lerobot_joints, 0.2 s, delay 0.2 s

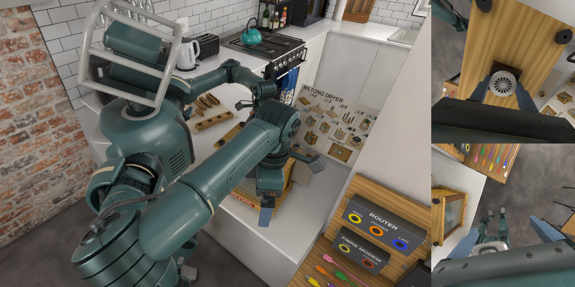R joints 150 46 -120 110 -48 94 -126, 357 -207 439, 0 0 -100, 0 -100 0, 110. L joints 89 53 -76 121 -84 102 44, 377 198 276, 1 0 -100, 42 91 0, 53. Torso joints 495. Base. Camera 291 -570 899, -8 76 -65, 100 10 0
{"right_j1.pos": 150.1, "right_j2.pos": 46.3, "right_j3.pos": -119.6, "right_j4.pos": 110.0, "right_j5.pos": -48.2, "right_j6.pos": 94.3, "right_j7.pos": -125.5, "right_grip.pos": 100, "left_j1.pos": 88.9, "left_j2.pos": 52.8, "left_j3.pos": -75.7, "left_j4.pos": 121.4, "left_j5.pos": -83.9, "left_j6.pos": 101.7, "left_j7.pos": 44.0, "left_grip.pos": 48, "t1.pos": 494.7, "forward.pos": 0.0, "left.pos": 0.0, "turn_left.pos": 0.0}

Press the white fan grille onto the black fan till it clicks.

{"right_j1.pos": 150.1, "right_j2.pos": 46.3, "right_j3.pos": -119.6, "right_j4.pos": 110.1, "right_j5.pos": -48.2, "right_j6.pos": 94.2, "right_j7.pos": -125.5, "right_grip.pos": 100, "left_j1.pos": 88.8, "left_j2.pos": 52.8, "left_j3.pos": -75.7, "left_j4.pos": 121.0, "left_j5.pos": -83.5, "left_j6.pos": 101.8, "left_j7.pos": 43.8, "left_grip.pos": 59, "t1.pos": 494.7, "forward.pos": 0.1, "left.pos": 0.0, "turn_left.pos": 0.0}
